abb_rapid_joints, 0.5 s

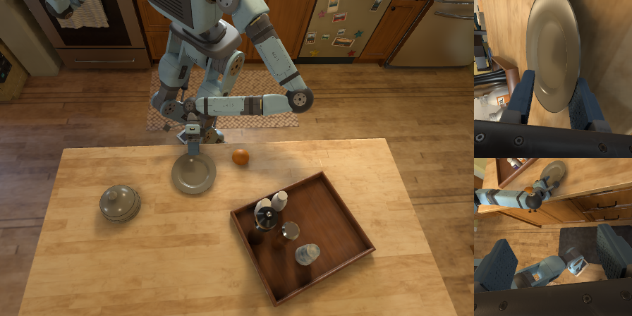R joints 55 20 -33 135 -106 89 42, 402 -38 1361, 20 80 -57, 78 -48 -39, 94. L joints 13 63 -52 124 -10 -91 -166, 453 447 978, 61 59 -53, -38 -37 -85, 42. Torso joints 443. Camera 771 866 1879, -40 -27 -88, -65 76 6
T_ROB_R: MoveAbsJ [54.6,20.2,-32.8,135.3,-106.4,89.2,42.4], vmax, fine, tool0;
T_ROB_R: g_MoveTo 94.0;
T_ROB_L: MoveAbsJ [13.4,63.1,-51.9,124.3,-9.9,-91.0,-165.6], vmax, fine, tool0;
T_ROB_L: g_MoveTo 41.9;
Set_torso [442.8];

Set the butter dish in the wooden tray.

T_ROB_R: MoveAbsJ [54.6,20.2,-32.9,135.3,-106.4,89.1,42.4], vmax, fine, tool0;
T_ROB_L: MoveAbsJ [13.4,63.2,-51.9,124.2,-9.9,-90.9,-165.6], vmax, fine, tool0;
T_ROB_L: g_MoveTo 0.0;
